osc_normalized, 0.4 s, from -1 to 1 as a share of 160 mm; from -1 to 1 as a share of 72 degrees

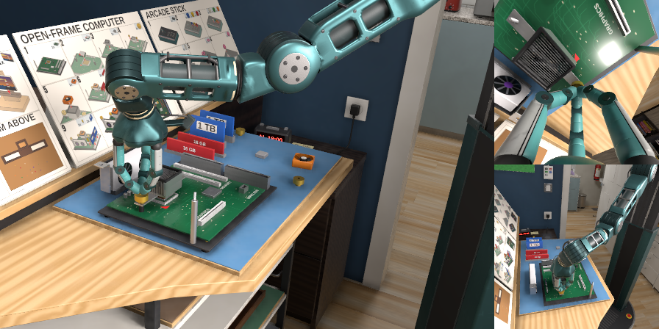R 598 20 88, -1 1 -100, 16 99 1, 0, tips 0 -7 152, 6 3 153, -6 3 153. Base. Camera 479 946 563, -8 -91 -41, -100 5 7

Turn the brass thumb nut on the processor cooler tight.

[-0.001, -0.001, -0.002, 0.005, -0.003, 0.631, 1.00, 0.000, -0.056, 0.036, 0.074, 0.043, 0.060, -0.070, 0.034, 0.058, 0.000, 0.000, 0.000]
